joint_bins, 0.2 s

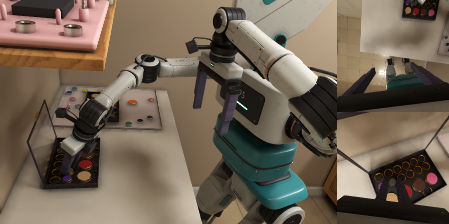R joints 91 8 -101 54 -106 83 95, 651 -137 29, 27 -28 -92, -72 -69 0, 25. L joints 126 25 -79 109 -50 101 -89, 290 64 293, 0 0 -100, 0 -100 0, 128. Torso joints 302. Base. Camera 713 643 683, -40 -78 -49, -91 40 11

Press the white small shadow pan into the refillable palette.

129 129 128 130 128 128 129 79 128 128 128 128 128 128 128 255 128 128 128 128
